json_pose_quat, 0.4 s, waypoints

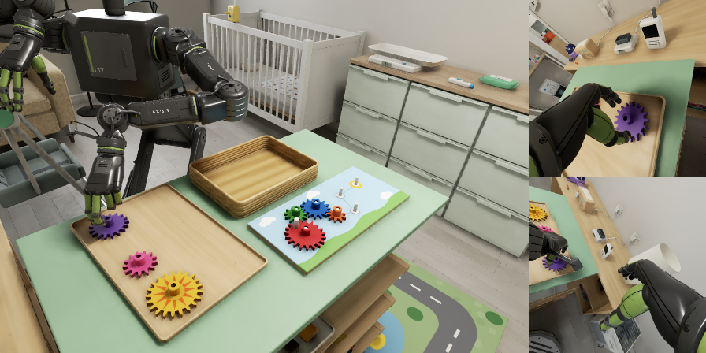R 426 -13 284, 0 0 -100, 100 0 0, 96, tips 15 -12 123, 21 106 124, 4 106 125, -13 107 122, -28 104 102. L 533 186 60, 1 -1 -100, -99 -16 -1, 59, tips 15 -10 124, 23 -84 126, 6 -84 125, -10 -40 66, -22 -39 59. Camera 1101 660 605, -82 -13 -55, -18 98 5
{"right": {"position": [0.426, -0.013, 0.284], "rotation": [0.001, 0.707, 0.707, 0.001], "gripper": 0.096, "thumb": [0.015, -0.012, 0.123], "index": [0.021, 0.106, 0.124], "middle": [0.004, 0.106, 0.125], "ring": [-0.013, 0.107, 0.122], "little": [-0.028, 0.104, 0.102]}, "left": {"position": [0.533, 0.186, 0.060], "rotation": [0.001, 0.761, -0.648, 0.006], "gripper": 0.059, "thumb": [0.015, -0.010, 0.124], "index": [0.023, -0.084, 0.126], "middle": [0.006, -0.084, 0.125], "ring": [-0.010, -0.040, 0.066], "little": [-0.022, -0.039, 0.059]}}

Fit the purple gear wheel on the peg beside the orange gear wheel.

{"right": {"rotation": [0.001, 0.713, 0.701, 0.001]}, "left": {"position": [0.533, 0.186, 0.035], "gripper": 0.025, "thumb": [0.015, -0.028, 0.125], "index": [0.023, -0.062, 0.126], "middle": [0.006, -0.063, 0.125], "ring": [-0.010, -0.041, 0.065], "little": [-0.021, -0.039, 0.059]}}
